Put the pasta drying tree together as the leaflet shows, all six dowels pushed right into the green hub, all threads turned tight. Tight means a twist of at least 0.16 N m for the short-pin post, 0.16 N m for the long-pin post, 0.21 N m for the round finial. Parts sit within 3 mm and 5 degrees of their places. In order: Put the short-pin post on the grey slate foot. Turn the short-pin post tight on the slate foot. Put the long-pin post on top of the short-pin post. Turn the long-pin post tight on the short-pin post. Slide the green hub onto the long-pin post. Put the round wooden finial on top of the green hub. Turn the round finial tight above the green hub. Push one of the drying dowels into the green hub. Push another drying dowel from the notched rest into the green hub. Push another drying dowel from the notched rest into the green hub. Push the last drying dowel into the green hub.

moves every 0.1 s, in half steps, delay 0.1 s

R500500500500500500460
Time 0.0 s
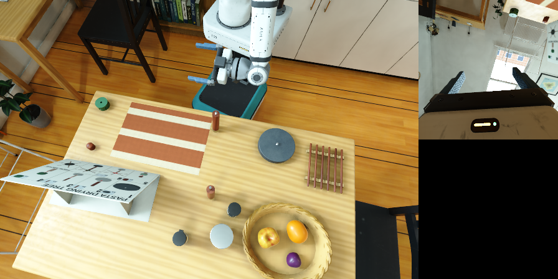C568 R487667393404508527477532408110e537581422

R500500502499500498460
R497502503497500495460
R493504504495500488460
R490506506492500482500
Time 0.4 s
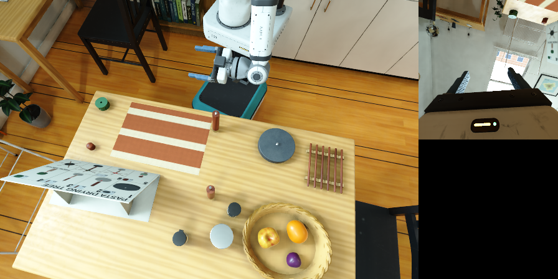C568 R486667393404512527478531408079e537580424

R489508510487500476500
R491510510483500471500
R494512509482500466500
R496514507480500464500
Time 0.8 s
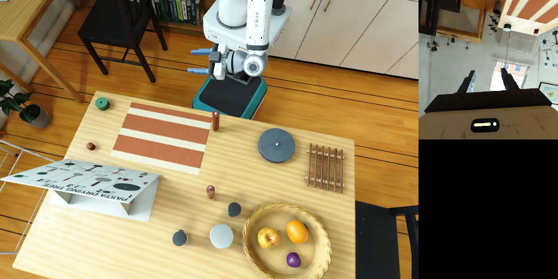C568 R484669395409532524483525405057e534573433

R499514504480500464500
R504514501480498464500
R509512496480498464500
R514512493478500464500
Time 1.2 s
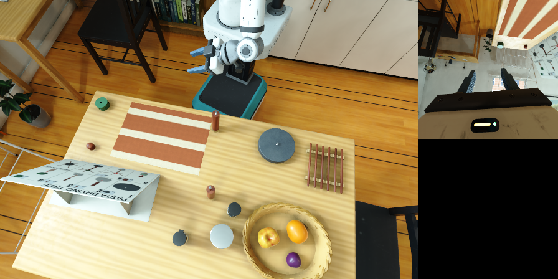C568 R485672395419556518489515402057e531567444

R517510488478502464500
R521510483480502464500
R525510475480502464500
R528510470480502464500
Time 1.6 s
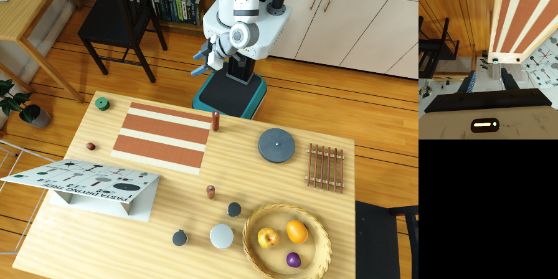C568 R489675392436576509490503401057e529564452

R531512460483504463500
R533516453487506462500
R535522443491510461500
R536528439496510460500
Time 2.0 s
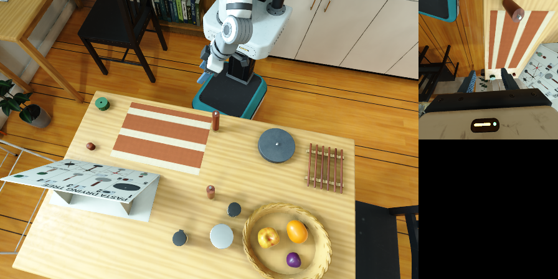C568 R495677383458591503485496401057e527564452

R539532434498510460500
R540534430498510460500
R541532428497508462500
R537530429495506464500
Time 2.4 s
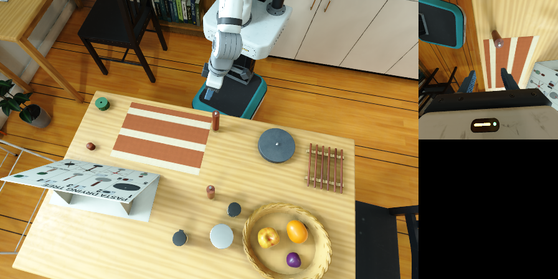C568 R503684369484599503478500402057e523569440

R527532441495504472500
R519538457495504478500
R513538474497502487500
R505530489
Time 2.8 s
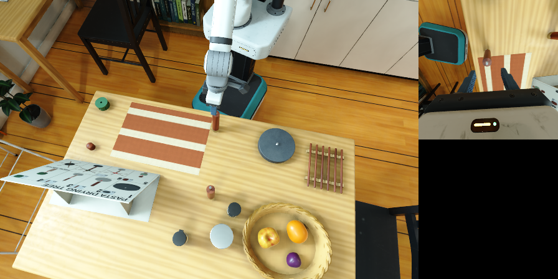C568 R507691359499600501476501403057e520575431

R502516499
R501506502498500500500
hold
hold
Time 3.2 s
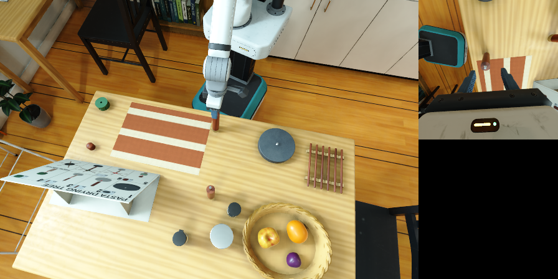C568 R508693359500600500476500403057e520576430

R500498500
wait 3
R499508504
R498518508
R497530512
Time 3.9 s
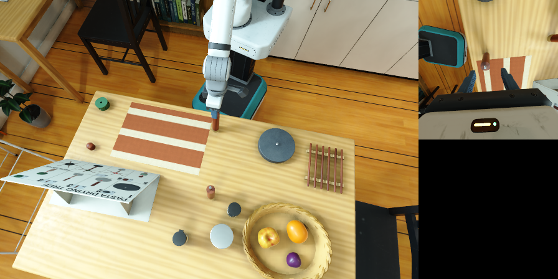C568 R508694359500600500476500403057e520576430

R498538510
R498542508
R499542504
R500540502
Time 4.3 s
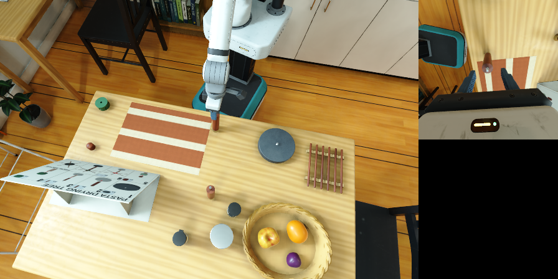C568 R507702361500600500476500403057e519578426

R502540500
R502540500
R500538500
R500530502
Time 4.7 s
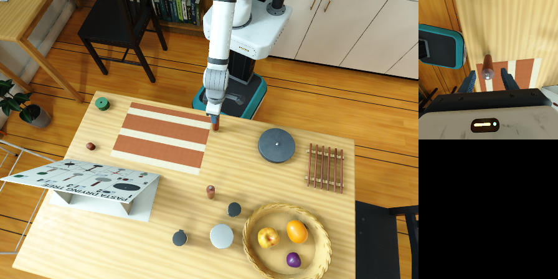C568 R507710361500600500476500403057e518582422

R500520502
hold
R500502500
R500500500
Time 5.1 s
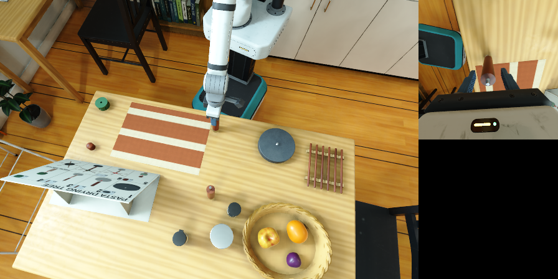C568 R507713361500600500476500403057e518583420

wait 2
R500500500500500500460
R500500500500500500460
R500498500500500500460
R500498500500500500460
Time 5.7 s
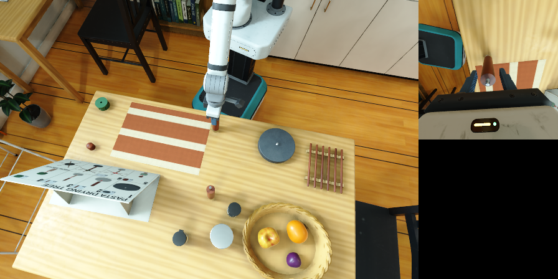C568 R507714361500600500476500403042e518583420

R500498500500500500463
hold
hold
hold
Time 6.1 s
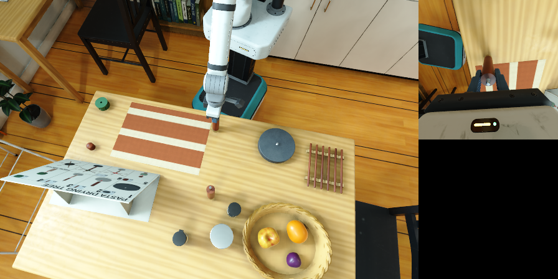C568 R507713361500600500476500403029e518583420

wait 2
R500490500
R500478500
R504454499500498500500
R510440494500494500500
R530444481500482500500
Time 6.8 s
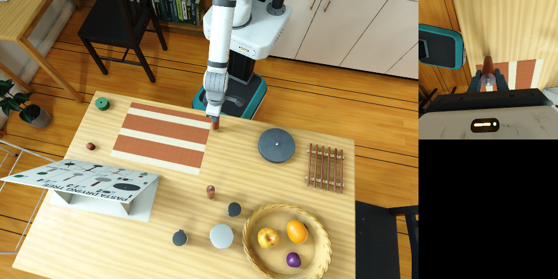C568 R508708361500600500477500403029e519580424

R551462468500470500500
R566478459500462500500
R570484458500460500500
R571486462500460500500
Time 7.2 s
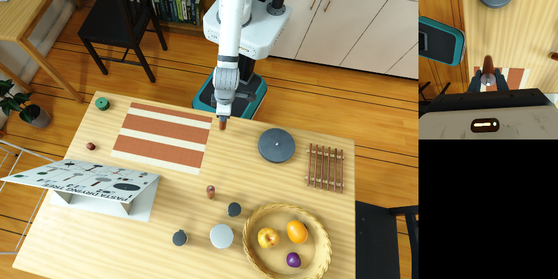C568 R518701355500600500497500400029e525580423

R573488465500460500500
R576488468498460500500
R578488470498460500500
R579486473500460500500
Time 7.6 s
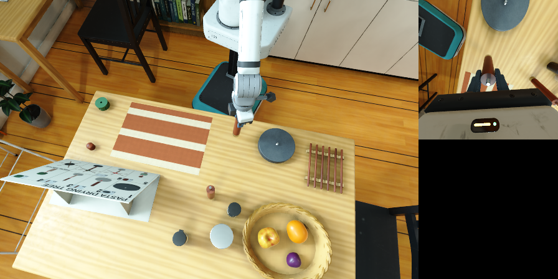C568 R533698347500600500525500403029e532582420

R581488475500460498500
R582488477500460498500
R581486481500460500500
R584486484500460500500
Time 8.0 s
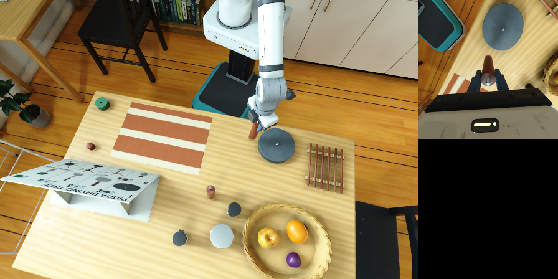C568 R549696342500600500551500414029e540585418

R584486486500462500500
R579488489500464498500
R572490493500468498500
R557502496498474500500
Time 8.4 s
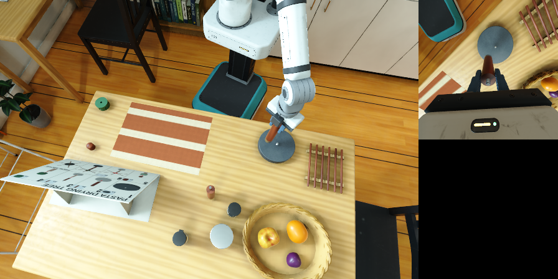C568 R565693340500600500571500430029e547587417

R542512498498482500500
R525516500500490500500
R510516501
R502510500500498500500
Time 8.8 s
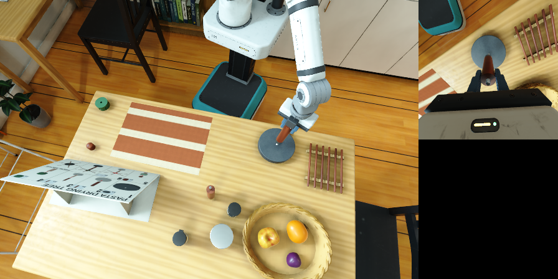C568 R573696339500600500579500438029e550589415

hold
hold
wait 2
R500504500
R500510502
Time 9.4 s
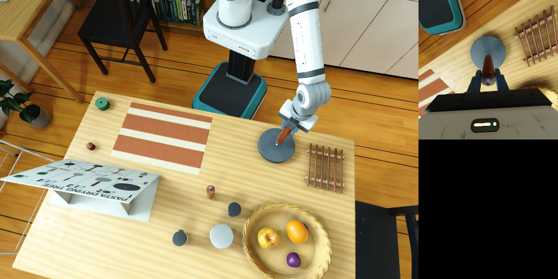C568 R573697339500600500579500439029e550590415

R500518502
R501522504
R501520504
R500512502
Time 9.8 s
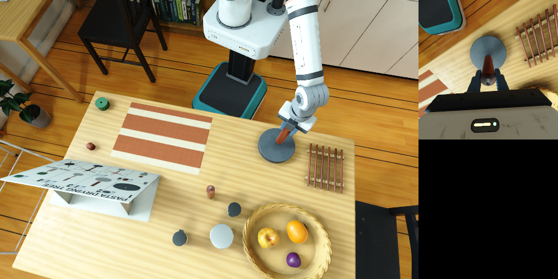C568 R573701340500600500579500439029e551591414

R500504500
hold
hold
hold
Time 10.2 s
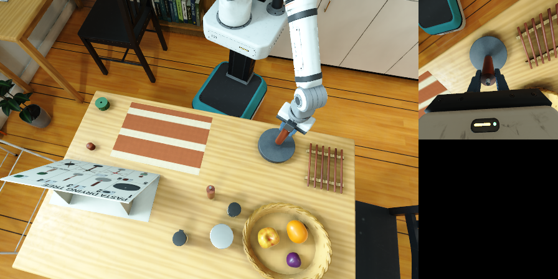C568 R573702340500600500579500439029e551591414

hold
R500502500
R500508500
R500510500
R500510500
R500508500
